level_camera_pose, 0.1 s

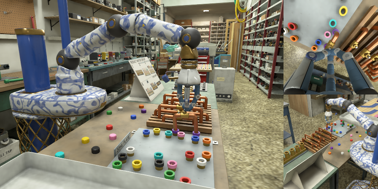R 172 233 723, 1 100 -1, 30 0 95, 0, tips 0 -7 146, 5 1 146, -6 3 148. Base. Camera 338, 0 24 97, 100 1 0
R543558431501600499530500595000t500500500i500500500m500500500 B500500500

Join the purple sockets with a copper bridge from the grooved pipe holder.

R543562430500600500530500595001t500511495i485493491m517491489
